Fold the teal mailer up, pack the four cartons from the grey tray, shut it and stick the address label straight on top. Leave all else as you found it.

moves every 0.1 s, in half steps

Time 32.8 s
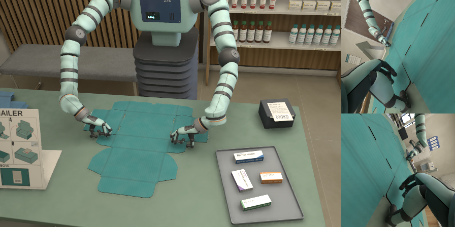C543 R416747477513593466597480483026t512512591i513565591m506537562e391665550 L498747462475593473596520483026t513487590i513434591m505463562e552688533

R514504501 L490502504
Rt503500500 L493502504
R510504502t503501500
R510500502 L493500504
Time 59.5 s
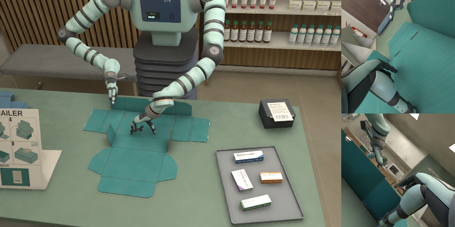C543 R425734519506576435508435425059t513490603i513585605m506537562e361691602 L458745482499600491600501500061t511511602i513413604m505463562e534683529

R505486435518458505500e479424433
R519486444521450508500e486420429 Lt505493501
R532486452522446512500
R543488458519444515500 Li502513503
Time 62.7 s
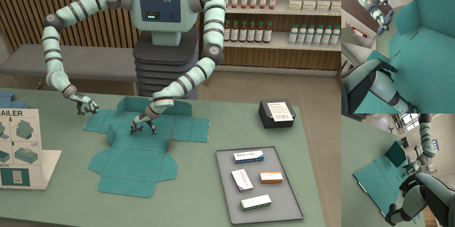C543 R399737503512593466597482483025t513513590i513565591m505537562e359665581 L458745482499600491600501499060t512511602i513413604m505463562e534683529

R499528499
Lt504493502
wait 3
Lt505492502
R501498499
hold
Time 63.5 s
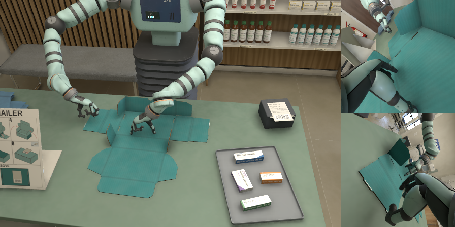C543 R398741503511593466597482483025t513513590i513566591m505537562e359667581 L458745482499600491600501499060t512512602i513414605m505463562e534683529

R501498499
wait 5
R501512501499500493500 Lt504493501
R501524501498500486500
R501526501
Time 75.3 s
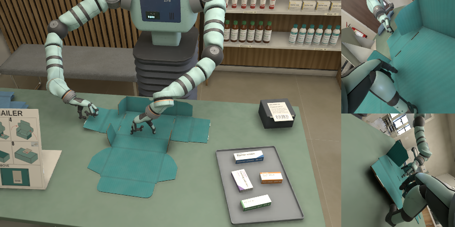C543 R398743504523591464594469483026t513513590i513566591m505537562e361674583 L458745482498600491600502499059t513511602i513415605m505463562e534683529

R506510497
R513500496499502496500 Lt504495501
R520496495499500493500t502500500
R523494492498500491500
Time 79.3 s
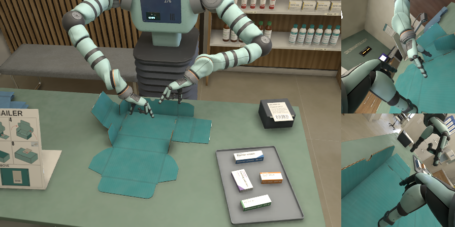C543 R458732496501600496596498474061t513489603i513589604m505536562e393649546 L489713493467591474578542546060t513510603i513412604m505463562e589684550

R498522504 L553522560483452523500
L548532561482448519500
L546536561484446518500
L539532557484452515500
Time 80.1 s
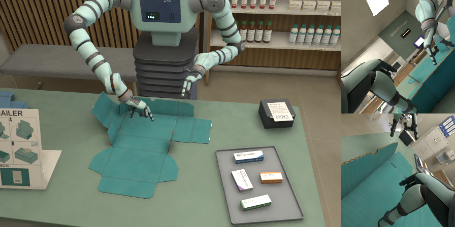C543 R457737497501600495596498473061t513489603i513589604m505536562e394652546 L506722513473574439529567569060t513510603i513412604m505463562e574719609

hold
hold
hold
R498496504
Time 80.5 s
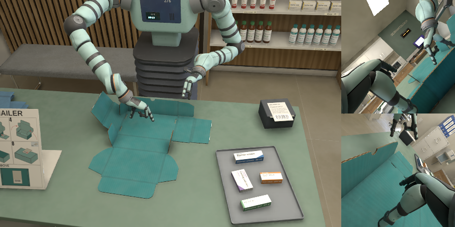C543 R457738497501600495596498473061t513489603i513589604m505536562e394652546 L506723513474574439529567569060t513510603i513412604m505463562e574719609

R498494507 L498496504
hold
R500496503
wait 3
Li501499500m499500505
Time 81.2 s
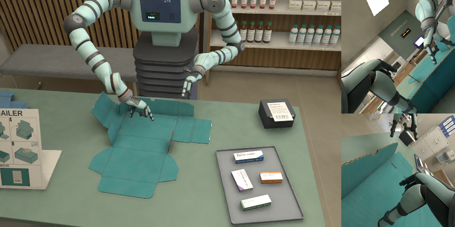C543 R457737497501600495596498473061t513489603i513589604m505536562e394651546 L506723513474574439529567569060t513510603i513412604m505463562e574719609

Li503499500m499497521
Li504499500m498476537
Li504500500m498456536
Lm498455521
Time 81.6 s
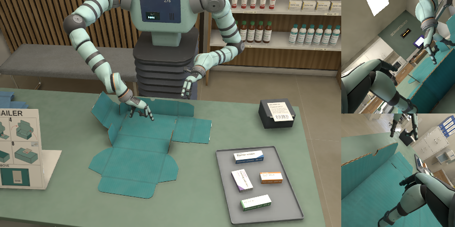C543 R457737497501600495596498473061t513489603i513589604m505536562e394651546 L506723513474574439529567569070t513510603i517411604m503444599e574719609

Lm501470507
Lm501484500
Lm501492500
hold
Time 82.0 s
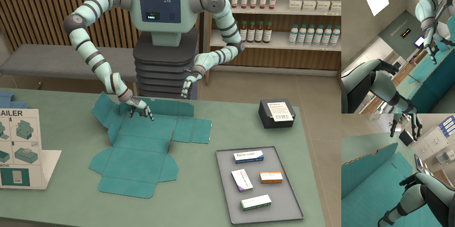C543 R457737497501600495596498473061t513489603i513589604m505536562e394651546 L506723513474574439529567569081t513511603i518414605m503412605e574719609

Ri501500500m500500503
Ri502500500m500502517
Ri504500500m499519535
Ri504501500m499546538
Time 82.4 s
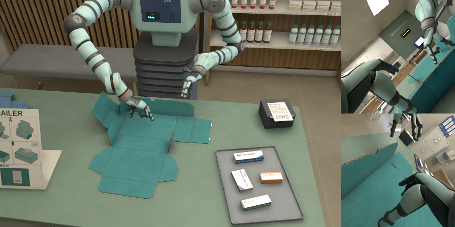C543 R457737497501600495596498473061t513489603i515587605m505538580e394651546 L506723513474574439529567569081t513510603i518414605m504410605e574719609

Rm499546525
Rm500536508
Rm500517500
hold
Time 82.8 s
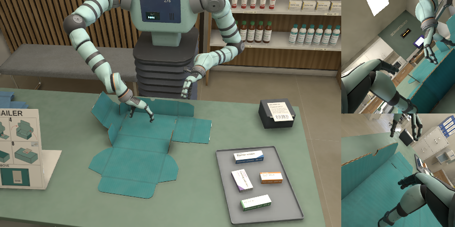C543 R457737497501600495596498473081t513489603i518588605m503587605e394651546 L506723513474574439529567569081t513510603i518414605m504410605e574719609

Rm500503500
hold
hold
R506522500500502500500
R511544498 L500502500
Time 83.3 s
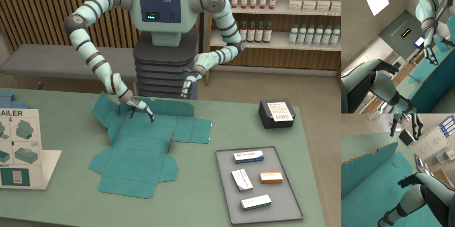C543 R457738497501600495596498473081t513489603i518588605m503590605e395653546 L506723513474574439529567569081t513510603i518414605m504410605e574719609

R507544499 L503526489
R501532501 L505550473
R500518503 L503550462501506499500
L499538452503514497500
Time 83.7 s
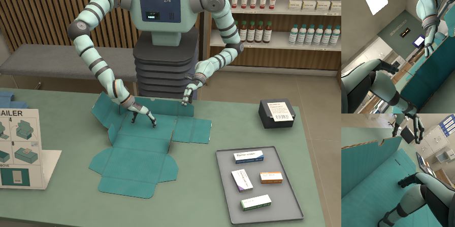C543 R459745497502600495596497472081t512488603i518588605m503590604e396659546 L507731508473575439530567568081t513510603i518414605m504410605e573719606

Rt500502500 L490514444509526495500
Rt501502501i500502500 L477492445513536491500
Rt501503501 L468484453518544487500
Rm500501502 L459484464518550484500
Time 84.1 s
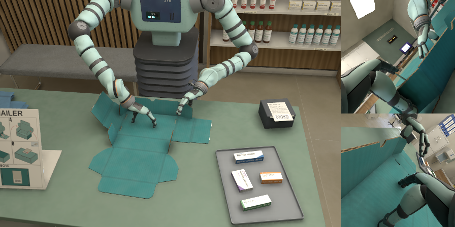C543 R459745496502600494596497472081t512487602i518589604m503589604e396659546 L502732497464581454551559563081t512511603i518414605m504410605e587707577

Rt501504502m500501502 L453486475513554482500
Rt501505502 L447488484508554482500
R497516503503500503500 L444488495502554487500
Rt501505502m500502502 L443488506499556493500
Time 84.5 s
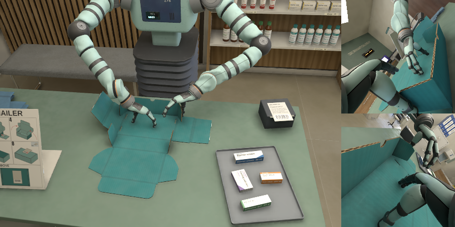C543 R459745496502600494596496472081t513488603i518590604m504589605e396659546 L490731494460587473578548539081t513511603i518414605m504410605e587681546

L447492519496556496500t500498500
L448496529494556497500
Rm499501501 L452500542493558498500t501498500e422432439
Rt500505501 L460506551493558498500e427454456
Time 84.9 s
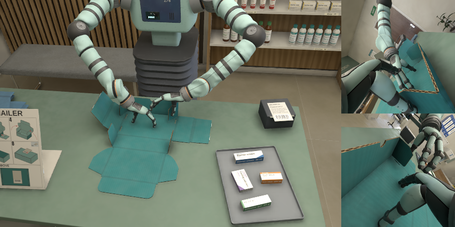C543 R459745496502600494596496472081t513489603i518590604m504590606e396659546 L479730500453587486588548501081t512510602i518413605m504410605e573661529

L468510557496556498500t501498500e435472468
L477512554497550500500t501497501e446484477
Rm499501501 L489508535499530499500t501496501
Rt500506502 Lt501496501
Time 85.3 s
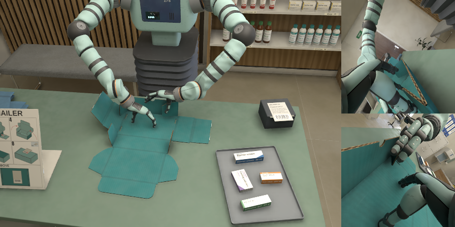C543 R459745496502600495596497472081t513488603i518590604m504590605e396658546 L474732510451587499583547471081t513508603i518413605m504410605e563657524

Rm498500501
hold
Lt501500500
Lt501500500
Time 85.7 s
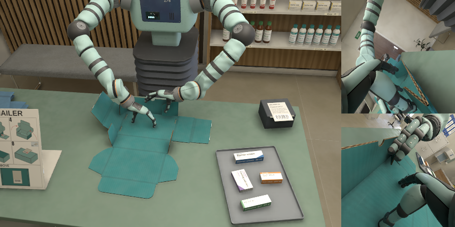C543 R459745497502600495596497472081t512489603i518590604m503590605e396658546 L474732511451587499583547470081t513506603i518413605m504410605e563657524

Rt501506502 L499500499
hold
Rt501507502 L500500497
hold
hold
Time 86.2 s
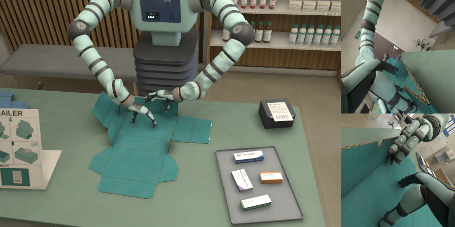C543 R459745497502600495596497472081t513489603i518590604m503590605e396658546 L473733510451587500583547470081t513507603i518413605m504410605e562657524

hold
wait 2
L511488476503480500500t499488503i500505501m500505500
L519472453506460500500t499484502i500511501m500511500
L525448450506454500500t499485501i500511500m500512500
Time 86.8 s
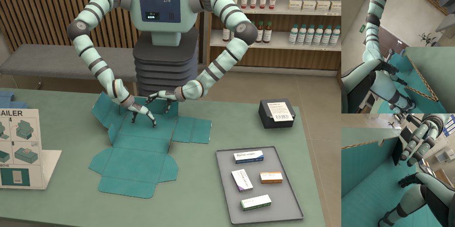C543 R459745497502600495596497473081t513489603i518590604m504590605e396658546 L475730505452587494587547484070t513499605i518418606m504415605e567656525

Rm498499501 L528432450504458499500m500512500
Rt501507502 L528436436498474489500t500494499i500506499m500512500
L525454417490492477500t500493500i500510500m500512500
Rt501508502 L523480398484508465500t500498500i500512500m500512500
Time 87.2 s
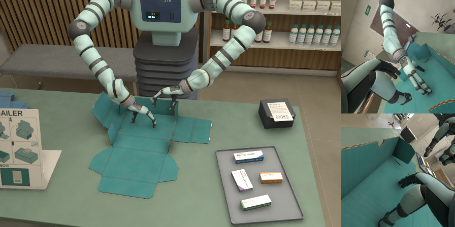C543 R459745497502600494596497473081t512489603i518590604m503590605e396659546 L482717491461591483592539501046t512488605i518429606m504430605e570644526

L523502386480518458500t500497500i500509500m500505500
Rt502508502m499499501 L525512382479520457500t500497500m500505500
Rt502509502 L521520390480518458500i500502500m500502500e395508483
Rm499499501 L514536424484514468500t501497499i500504499m500503499e431544487
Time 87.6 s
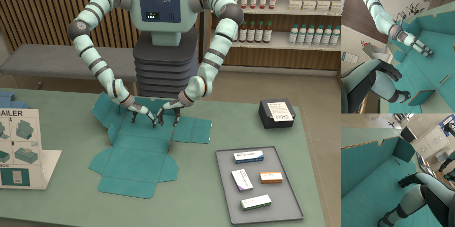C543 R459745497502600495596497473081t513489603i518590604m504590605e396658546 L488720466487595473598509484034t512484605i518438606m504438605e546637520

L507554461491508481500t501488497i500509498m500505498e462560494
Rt501508501 L505562485t500499500i500499500m499500500
Rt501507501 L503556497i500497501m500499501
Rt501506501 L501534501i500495501
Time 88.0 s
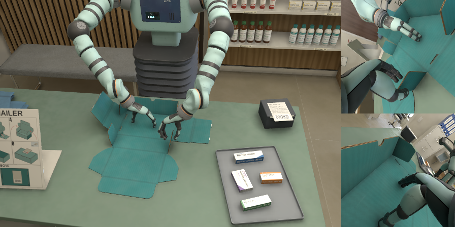C543 R459745497501600495596498473081t513490603i518590604m504591605e396658546 L489732460494595470598501481028t513480604i518440605m503439605e541649520

Rt500504500
Rm498497502
hold
hold
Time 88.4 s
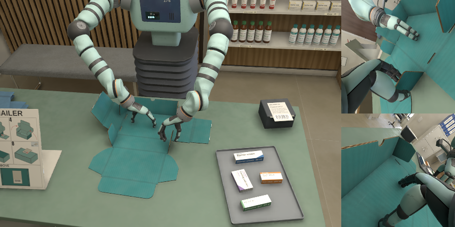C543 R459745497501600495596497473081t513489602i518590604m504591605e396658546 L489733461494595470598500481031t512482605i518438605m504439605e541650520

hold
Rm498497502 L504500499
hold
Rm498496502 L503500497
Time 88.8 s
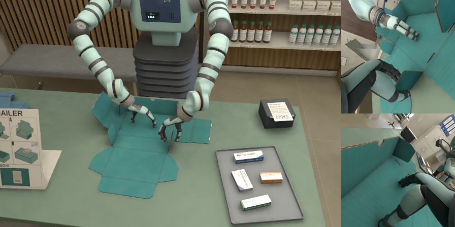C543 R459745497502600495596497473081t513489602i518590604m503591605e396658546 L489733460494595470598500481031t512482605i518438605m504439605e541650520

hold
Rt501505501
Rm499496501
Lt500497500i500502500m500502500
Lt500494500i500505500m500505500
Li500505500m500506500
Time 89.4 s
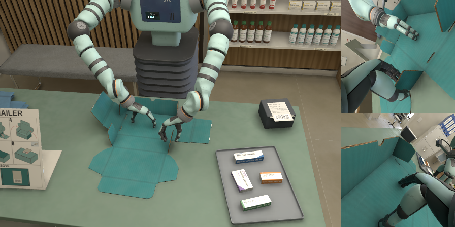C543 R459745497501600495596497473081t513489602i518590604m504590605e396658546 L489733460494595470598500481027t512480605i518440605m504440606e541650520

Rm499496502 Lt500495500i500505500m500506500
Lt500496500i500505500m500506500
Rm498495502 Lt500496500i500505500m500506500
Lt500495500i500505500m500506500
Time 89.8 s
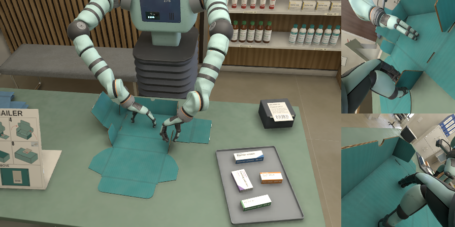C543 R459745497502600495596497473081t513489602i518590604m504590605e396658546 L489733460494595470598500481015t513475605i518446605m504448606e541650520

Lt500495500i500506500m500506500
Lt500495500i500506500m500506500
Lt500495500i500506500m500506500
Lt500495500i500506500m500505500
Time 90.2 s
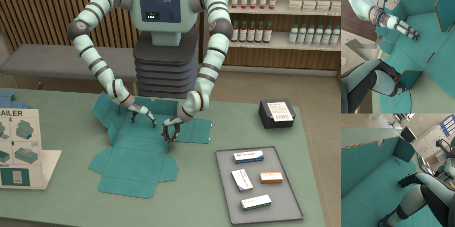C543 R459745497502600495596497473081t513489602i518590604m503590605e396658546 L489733460494595470598500481003t513469605i518453606m504455606e541650520

Li500505500m500502500
Rm499494502 Lt500494498i500504498m500502498
Lt501488495i499507496m500504497
L501500501t502483492i499509495m500506496
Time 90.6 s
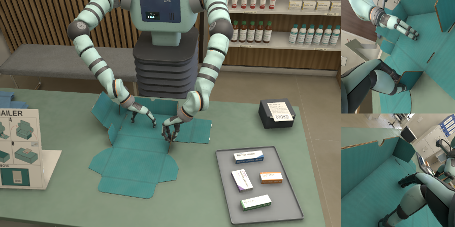C543 R459745497502600495596497473081t513489602i518590604m503590605e396658546 L489733460494595470598500481000t513468605i518456606m504456605e541650520

L502496511497500500500
L502488526493500501500t502483493i499510495m500507497
L503486535493500501500
L504490540494500503500
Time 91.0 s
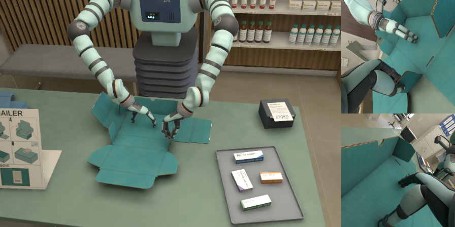C543 R459745496502600495596497473081t513489602i518590604m504590605e396658546 L489732464493594465598500481000t511467604i516456605m502457605e546644520

L504494543494500503500
Rt500505501m497493502 L503498541493500501500
L503502541493500501500
L504506543494502503500t507482494i501509497
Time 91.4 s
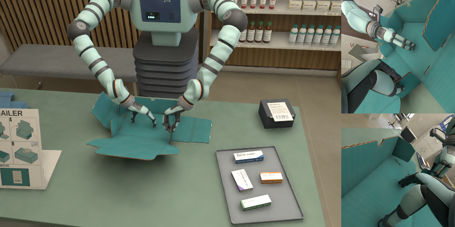C543 R459745497502600495596497473081t513489602i518590604m504590605e396658546 L490730472492591459598500481000t509467604i516457605m502457605e554641521

L504512540494502503500
L504516537496500501500
L507522534494500500500
L506526533493500501500
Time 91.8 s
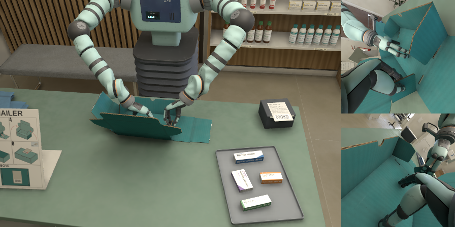C543 R459745497502600495596497473081t512489602i518590604m504590605e396658546 L491732480491588454598500481000t510467604i519457605m502457605e561642523

L497526527496484501500
L486522521499466501500t507483493i498510495
Rm498493502 L477516513499452501500
L473510506500444500500
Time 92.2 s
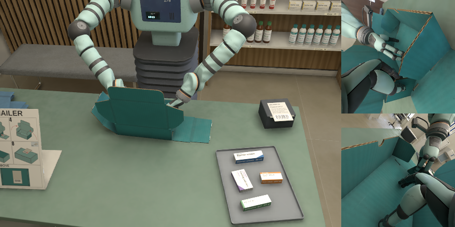C543 R459745497502600495596497473081t512489602i518590604m503590605e396658546 L488736484501586450600500504000t511467604i518457605m502457605e562648523

L469504499501442499500
Rm498492502 L469504496503442500500
L471504492501442501500
L474502489500444500500
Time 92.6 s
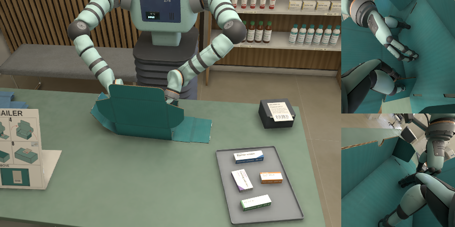C543 R459745497502600495596497473081t512488602i518590604m504590605e396658546 L483736483523587455589500546000t511467604i517457605m502457605e552653521

Rm497492503 L482502492500462500500e455514495
Le479504498
L497500503
hold
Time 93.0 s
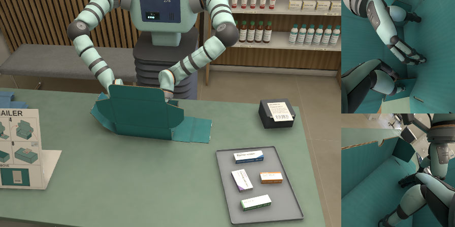C543 R459745497502600495596497473081t512489602i518590604m504590606e396658546 L481736482530586459580500560000t511467604i517457605m502456606e546654520

Rt501505501
R499518501
hold
Rm498493501 Lt508482493i499509497
hold
Rt502505501
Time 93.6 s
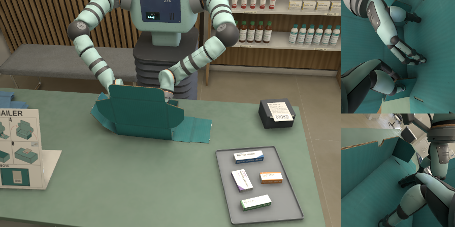C543 R459745497502600495596497473081t512489602i518590604m503590605e396658546 L481736482530586459580500560000t511467604i517457605m502456606e546654520

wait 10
Rm498492502
hold
hold
Rt502505501
Rm498492503
L497502503t508479491i500511495m502509496
L497508503t510469483i499518490m502513493
L499514501t510464477i499522487m502515491
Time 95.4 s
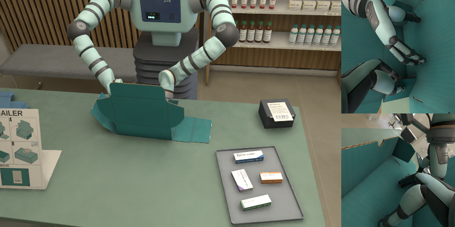C543 R459744497502600495596497473081t512489602i518590604m503590606e396658546 L481737482530586459580500560000t512467604i518458605m504457605e546655520

L499516501i498522487
L500518500t509463476m500513492
Rt503505501 L500518500m501513493
Rm498492502 Lt506464478i498523486
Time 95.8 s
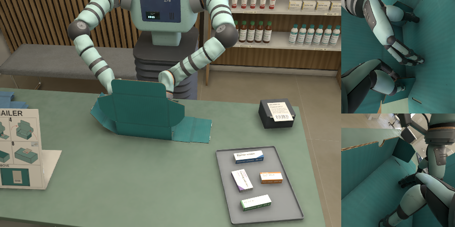C543 R459744497502600494596497473081t512489602i518590604m503590606e396659546 L481738482530586459580501560000t511467604i517458605m503458605e546656520

hold
Rm499492501
hold
Rt504504501
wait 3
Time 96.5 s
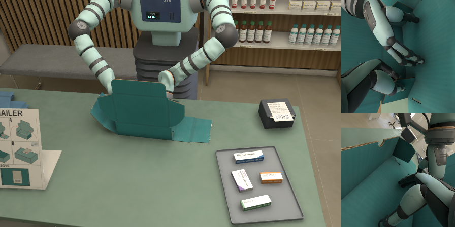C543 R459745497501600494596497473081t512489602i518590604m503590605e396659546 L480738482530586459580501560000t510467604i517458605m503458605e546656520

Rt505505501
hold
hold
Rm499492502
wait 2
Rm500492502
R497496500
R497460500t505504501
R496418493497504503500t500500501m500497501
